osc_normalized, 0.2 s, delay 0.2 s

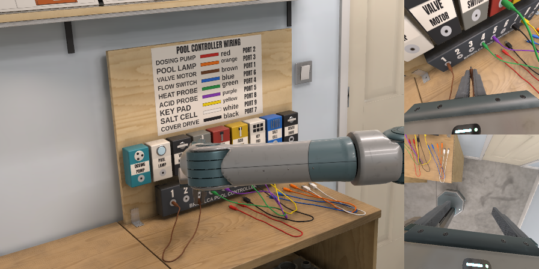R 423 -376 561, 0 0 -100, 0 -100 0, 128. L 742 381 86, 54 -26 -80, -43 -90 0, 10. Base. Camera -644 1184 783, 82 -49 -29, -53 -85 -5

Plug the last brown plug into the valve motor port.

[0.000, 0.000, 0.000, 0.000, 0.000, 0.000, -1.00, 0.077, -0.006, 0.182, 0.007, 0.011, 0.219, 1.00, 0.000, 0.000, 0.000]
